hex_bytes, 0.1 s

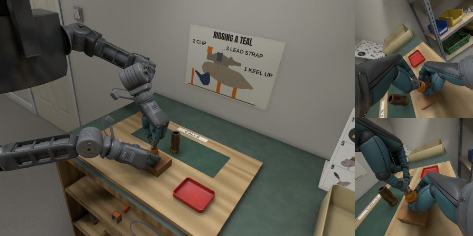R -49 544 646, 48 58 66, 81 0 -59, 14, tips 15 27 124, 15 67 125, 6 45 62, -10 43 56. L -48 483 645, 0 100 1, -78 -1 62, 1, tips 15 -34 124, 16 -55 126, 6 -45 63, -10 -42 56. Camera 614, 3 51 86, 100 -7 0

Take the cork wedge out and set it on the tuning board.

800800800800800800FFF800800800800800800800800800800800800800800800800800800FFF800800800800800800800800800800800800
